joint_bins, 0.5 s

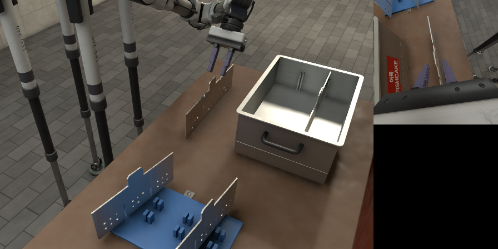R joints -69 57 79 139 82 92 35, 522 -119 139, -15 -58 -80, -97 26 0, 32. Torso joints 630. Base. Camera 662 -1046 688, -19 75 -63, 97 25 1

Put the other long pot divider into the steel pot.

128 118 156 129 156 117 128 74 128 128 128 128
